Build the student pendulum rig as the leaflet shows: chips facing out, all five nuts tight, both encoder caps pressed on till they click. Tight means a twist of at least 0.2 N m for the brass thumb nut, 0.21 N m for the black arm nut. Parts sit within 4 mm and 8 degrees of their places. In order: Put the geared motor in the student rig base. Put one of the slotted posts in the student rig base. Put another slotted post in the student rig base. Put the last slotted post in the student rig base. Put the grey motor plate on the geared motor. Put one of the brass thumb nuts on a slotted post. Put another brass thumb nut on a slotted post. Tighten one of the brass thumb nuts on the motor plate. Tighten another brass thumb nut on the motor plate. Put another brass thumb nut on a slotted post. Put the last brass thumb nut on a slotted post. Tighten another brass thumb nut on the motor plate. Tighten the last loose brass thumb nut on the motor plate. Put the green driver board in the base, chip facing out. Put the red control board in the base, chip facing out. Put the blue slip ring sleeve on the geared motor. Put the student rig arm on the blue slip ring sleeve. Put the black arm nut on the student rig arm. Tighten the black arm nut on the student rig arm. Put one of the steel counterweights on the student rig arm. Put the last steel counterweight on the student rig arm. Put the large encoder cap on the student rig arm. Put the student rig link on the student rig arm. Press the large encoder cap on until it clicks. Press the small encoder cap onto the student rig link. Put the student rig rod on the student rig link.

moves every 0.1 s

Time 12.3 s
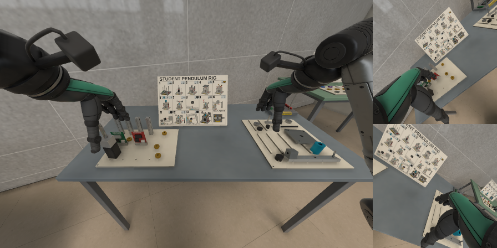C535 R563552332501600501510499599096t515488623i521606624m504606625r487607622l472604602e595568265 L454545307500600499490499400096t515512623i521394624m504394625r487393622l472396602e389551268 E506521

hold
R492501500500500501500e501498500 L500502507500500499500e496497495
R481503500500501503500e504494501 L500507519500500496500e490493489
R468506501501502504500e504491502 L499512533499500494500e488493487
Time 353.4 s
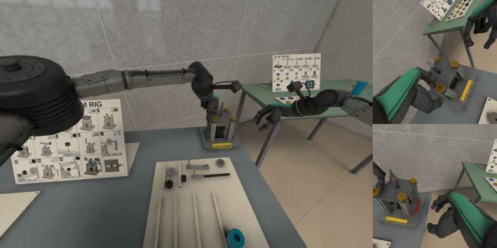C535 R577578357451587505510500599035t514521625i524572625m506572625r490540566l478539560e617548249 L523572361500600499456499410033t515477625i523428625m506429625r490458557l478461552e442517293 E506521

L508499483t500501500r500501504l501501503e501492498
L531499478r500501506l501500506e520494499
L535499494i501506499r500501505e530501500
L523500514i501507499r500502503
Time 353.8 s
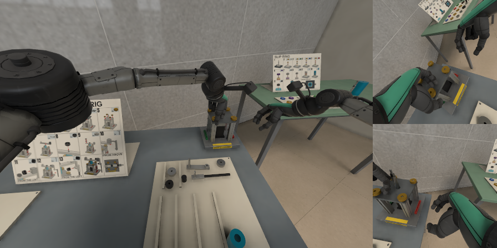C535 R577577357452587505510500599035t514521625i524572625m506572625r490540566l478539560e617548249 L532572358499600498456498410034t515478625i523427625m506431625r490460565l479461559e447515293 E506521

L494500528i500503500r500500502
L474501527r500500501
L470502508i500500501m501493501
L477502486t499497499m500498500
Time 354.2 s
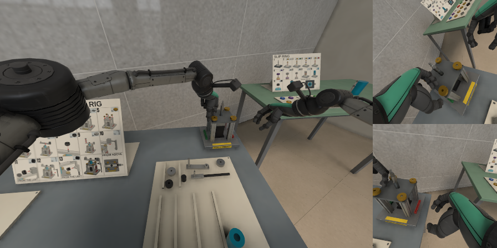C536 R577578357451587505510500599035t514521625i524572625m506572625r490540566l478539560e617548248 L523572363500600499456499410034t515478625i524429625m507429625r490460566l479461559e444518293 E506521

R500499499 L507499470e491488496
L531497472e518492498
L536498492e533501501
L523502515t500501500i500507499m501506499e531511502
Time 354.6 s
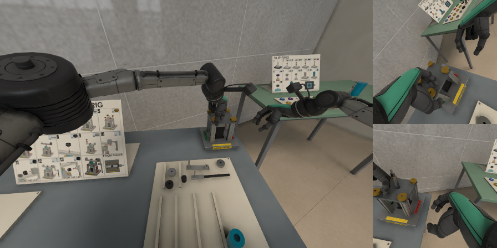C535 R577578358451587505510500599035t514521625i524572625m506572625r490540566l478539560e616548249 L532573358499600498456498410032t515477624i524428626m506430625r490460566l479461559e447516293 E506521

L493501529i500502499m500505499e510512503
L473502528m501492501e490508503
L468503511i500499500m501489501e475500501
L479501485t499497500m500497501e470490497
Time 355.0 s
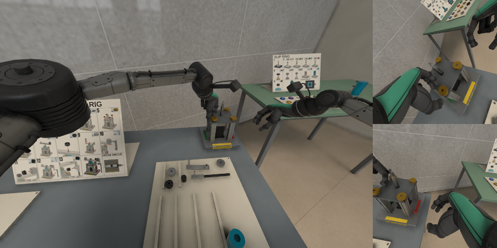C535 R577578357451587505510500599035t514521625i524572625m506572625r490540566l478539560e617548248 L523573363500600498456499410034t515478624i524429625m507429625r490460566l479461559e444518293 E506521

L507497469
L531498471
L537499493
L523501515i500508499m501507498
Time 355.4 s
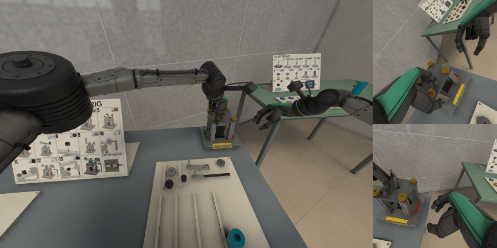C535 R577577357451587505510500599035t514521625i524572625m506572625r490540566l478539560e617548249 L532572358499600498456498410032t515477624i524428625m506431626r490460566l479461559e447516293 E506521

L493501528i500502500
L473501528m501492501e491506502
L470502509i500499500m501491501e476495499
L479502485m500498500
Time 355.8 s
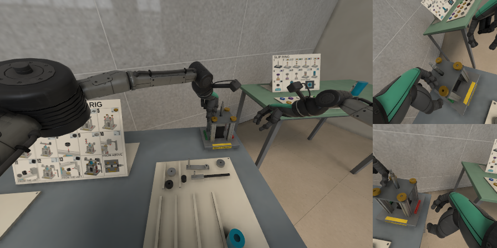C535 R577578357451587505510500599035t514521625i524572625m506572625r490540566l478539560e617548248 L524573363500600499456499410034t515478625i524430625m507428625r490460566l479461559e444518293 E506521

L507500469i500499500
L531497472
L536499493
L523501515i500507499
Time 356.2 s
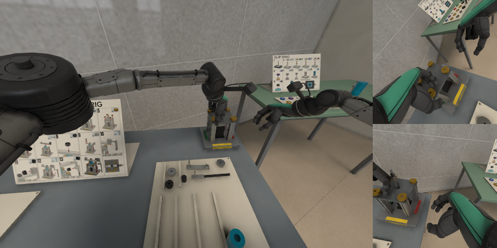C535 R577578357452587505510500599035t514521625i524572625m506572625r490540566l478539560e617548249 L532573358499600498456498410032t515477624i524428625m506431625r490460566l479461559e447516293 E506521

L493500528i500501500m500504500
L473501528m501492502e491505502
L469502510m501491501
L478502485m500498500
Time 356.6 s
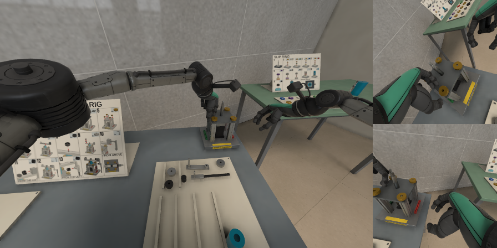C535 R577578357451587505510500599035t514521625i524572625m506572625r490540566l478539560e617548248 L523573363500600499456499410034t515478625i524429625m507429625r490460566l479461559e444518293 E506521

L507499469
L531498472
L536499493
L523501514i500507499e530508501
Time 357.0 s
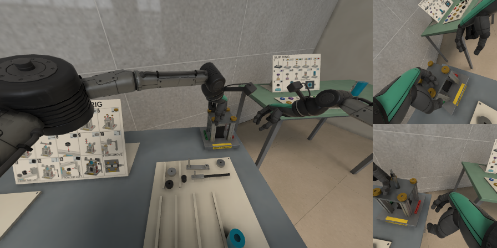C535 R577578357452587505510500599035t514521625i524572625m506572625r490540566l478539560e617548249 L532573358499600498456498410033t515477624i524428625m506431625r490460566l479461559e446517293 E506521

L493500519i500502500m501504499e506505502
R499500501 L475501513e483501501
L478502508i500499500m501494500e483499500
L491501502m500498500
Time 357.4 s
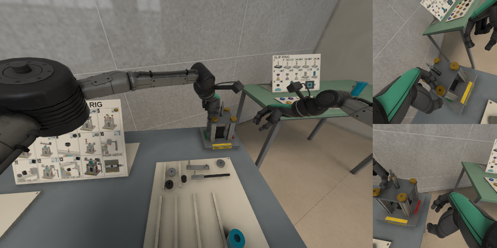C535 R577578357452587505510500599035t514521625i524572625m506572625r490540566l478539560e617548248 L526573363500600498456499410033t515477625i524429625m507429625r490460566l479461559e444518293 E506521

hold
L500498499
hold
hold
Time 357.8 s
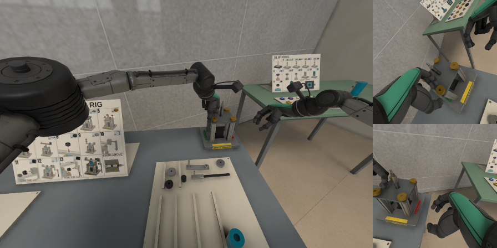C535 R577578357451587505510500599035t514521625i524572625m506572625r490540566l478539560e617548249 L525573363500600498456499410033t515477625i524429625m507429625r490460566l479461559e444518293 E506521

L499500501
L499500501
hold
hold
L491500495
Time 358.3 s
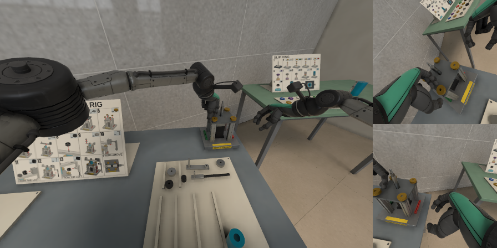C535 R577578357451587505510500599035t514521625i524572625m506572625r490540566l478539560e617548249 L525573363500600498456498410033t515477625i524429625m507429625r490460566l479461559e444518293 E506521

L488500489
L507499481
L531499478
L537500494i500506500
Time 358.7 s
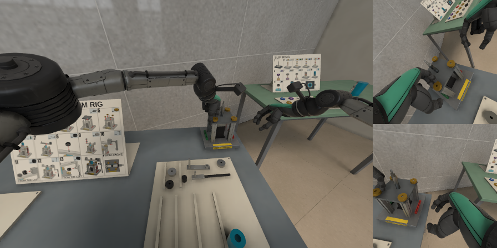C535 R577578357452587505510500599035t514521625i524572625m506572625r490540566l478539560e617548248 L527573358500600499457499410039t515477625i524423626m506424626r490460566l479461559e443516293 E506521

L524500514i500508499m500505499
L494499527i500502500e511509502
L474501527m501493501e492504502
L470502508i500499500m501494501
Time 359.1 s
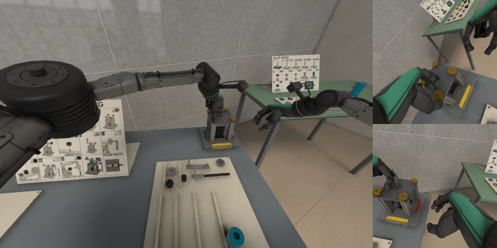C535 R577577358452587505510500599035t514521625i524572625m506572625r490540566l478539560e617548249 L528573365500600499456499410034t516481625i524432625m506430625r490460566l479461559e447519294 E506521

L478502485i500497500
L507498470m500499500
L531497472
L536499493
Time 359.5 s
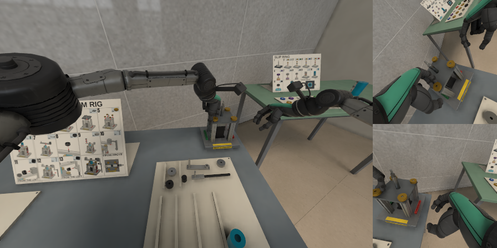C535 R577577357452587505510500599035t514521625i524572625m506572625r490540566l478539560e617548249 L528572358500600499456499410039t515477625i524423626m506424626r490460566l479461559e443516293 E506521

L523501515i500507499m501506499e531508501
L494500528i500502500
L474501527
L470503507m500494501
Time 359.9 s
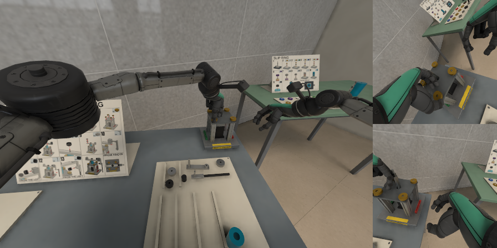C535 R577577358452587505510500599035t514521625i524572625m506572625r490540566l478539560e617548250 L528573365500600499456500410034t516480625i524432625m507431625r490460566l479461559e447519295 E506521

L478503486i500497500m500498500
L507499470e492488497
L531497472e518491498
L536499492
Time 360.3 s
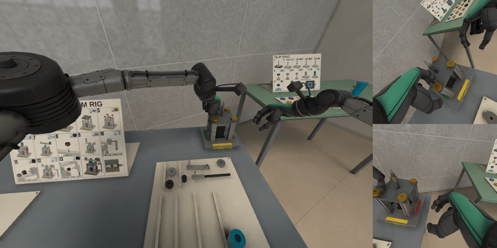C535 R577578357452587505510500599035t514521625i524572625m506572625r490540566l478539560e617548248 L528573358500600499456499410039t515478625i524423626m506424626r490460566l479461559e444516293 E506521

L522501515i500507499
L493501529i500502500m500504499
L474501527
L470502507i500498501m500495501
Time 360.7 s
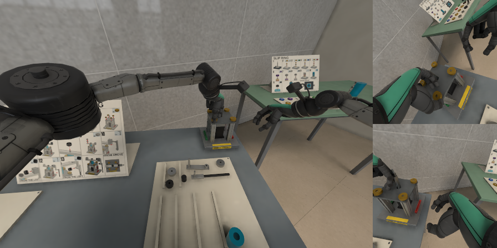C535 R577578358452587505510500599035t514521625i524572625m506572625r490540566l478539560e617548250 L528573365500600499455500411033t516480625i524433625m506430625r490460566l479461559e447520295 E506521

L477502487e471489497
L506499471
L531497472
L536499493i500504499
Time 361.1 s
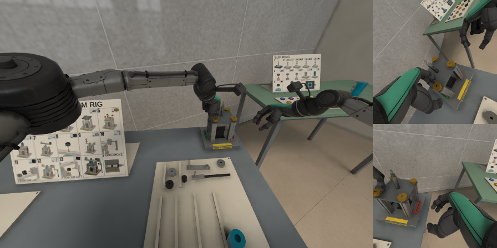C535 R577578357452587505510500599035t514521625i524572625m506572625r490540566l478539560e617548249 L528573358500600499456499410039t515478625i524423627m505424627r490460566l479461559e443516293 E506521

L523501515i500507499m501505499
L494501528i500502499m501505499
L474501527m501493501e491506502
L469503507i500499500m501495500e474497500
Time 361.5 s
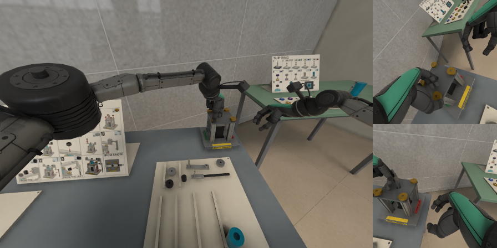C535 R577577358452587505510500599035t514521625i524572625m506572625r490540566l478539560e617548250 L528573365500600499455499411033t517480625i524434625m506430625r490460566l479461559e447520295 E506521

L476502487i499495501m500498500e470489497
L507500471
L531497473
L536499492i501504499
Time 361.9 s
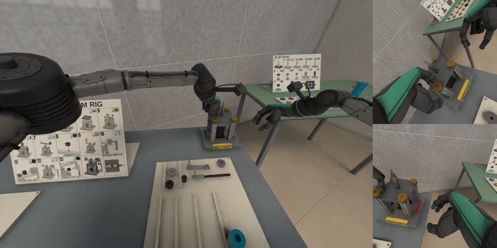C535 R577578357452587505510500599035t514521625i524572625m506572625r490540566l478539560e617548248 L528573358500600499456499410039t515478625i523423626m506424626r490460566l479461559e443516293 E506521

L523501515i501507499m501505499
L493500528i500502500m500504499
L474501527
L470503507i500499500m500494501e475497500
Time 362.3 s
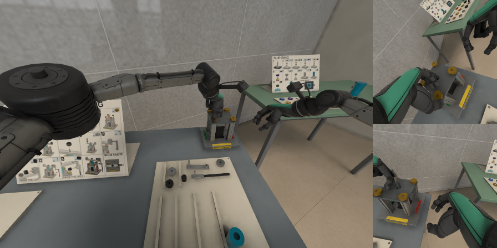C535 R577577358452587505510500599035t514521625i524572625m506572625r490540566l478539560e617548249 L528573365500600499456499410034t516481625i524432625m506430625r490460566l479461559e447520295 E506521

L479502485i500497500m500498500e471489497
L507498470e492488497
L531498472e517495499
L536499493e531504501
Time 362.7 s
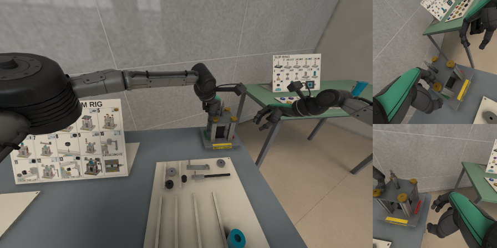C535 R577578357452587505510500599035t514521625i524572625m506572625r490540566l478539560e617548249 L528573358500600499456499410039t515478625i524424626m505423626r490460566l479461559e443516293 E506521

L522501514i500507499m501506499e529510502
L493501520i500502500e505507502
L474501514e482501501
L477501508i500499500m501495501
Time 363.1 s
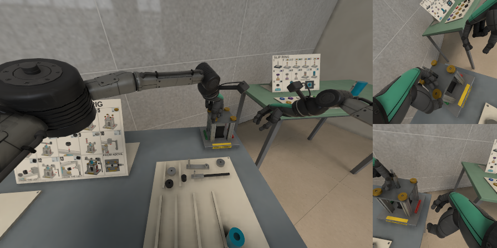C535 R577577357451587505510500599035t514521625i524572625m506572625r490540566l478539560e617548249 L527573363500600499456499410032t515477624i524430625m506430625r490460566l479461559e445518294 E506521

Lm500498500
Lm500499500
hold
hold
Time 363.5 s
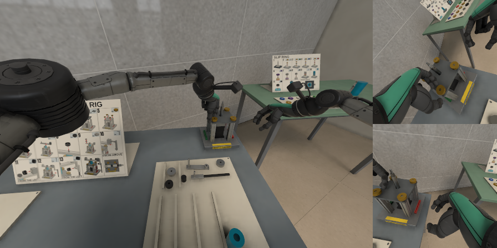C535 R577578357451587505510500599035t514521625i524572625m506572625r490540566l478539560e617548249 L525573363500600499456499410033t515477625i524429625m507429625r490460566l479461559e444518294 E506521

hold
L492499495
L489498489
L508498481500499500500
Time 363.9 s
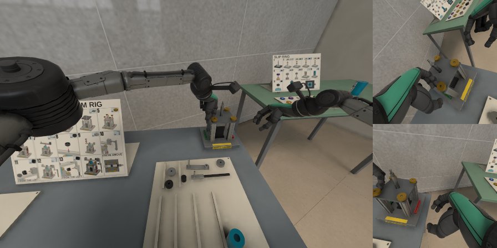C535 R577578357451587505510500599035t514521625i524572625m506572625r490540566l478539560e617548249 L523573361500600499456499410034t515477625i524428625m507429625r490460566l479461559e440517293 E506521

L531499478
L536500494i501506499
L523501515i500508499m501506499
L494500527i500502500e512508502
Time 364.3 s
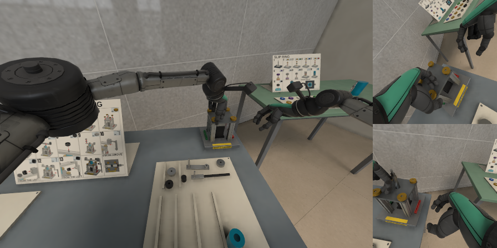C535 R577578358451587505510500599035t514521625i524572625m506572625r490540566l478539560e617548249 L532573360499600498457498410029t515477624i524429625m506437624r490460566l479461559e449519294 E506521

L474501526
L470502508i500499501m500494501
L478502486i500496500
L507498470
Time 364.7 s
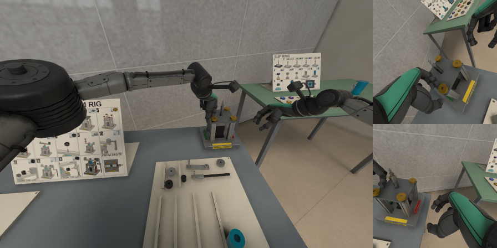C536 R577578357451587505510500599035t514521625i524572625m506572625r490540566l478539560e617548248 L523573362500600498457499410033t515478625i524429626m506429625r490460566l479461559e441518292 E506521

L531497472e518492498
L536499493i501505500
L523500515i500507500m501506499
L494501528i500502500m500504499
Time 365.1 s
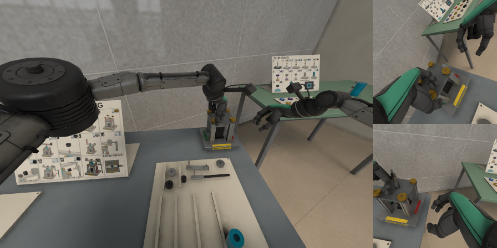C535 R577578358451587505510500599035t514521625i524572625m506572625r490540566l478539560e616548249 L532573360499600498457498410030t515477624i524429626m505436625r490460566l479461559e449519294 E506521

L474501527m501494500
L470503508i500499500m501494500
L477503486m500498500e470491498
L507499471e492488497
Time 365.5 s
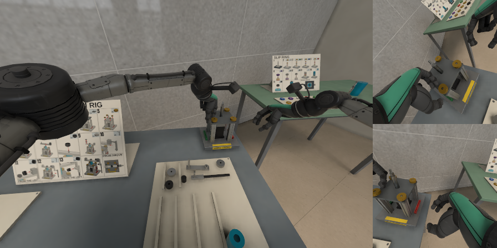C535 R577578357451587505510500599035t514521625i524572625m506572625r490540566l478539560e617548248 L523574362500600499456499410034t515478625i524429625m506429625r490460566l479461559e441518293 E506521

L531498472499500501500e518492498
L536499492
L522502515i500506499m501506499
L493499529i500502500
